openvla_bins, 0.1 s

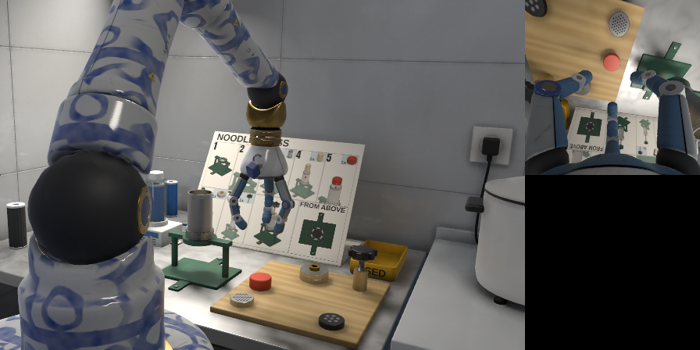R -1 89 978, -4 98 19, -73 -15 66, 61, tips 0 -41 147, 33 19 147, -32 19 147. Base. Camera 1202, 4 -98 -19

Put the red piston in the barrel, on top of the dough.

128 140 131 128 119 127 94 128 131 128 128 128 128 128 128 128 128 128 128
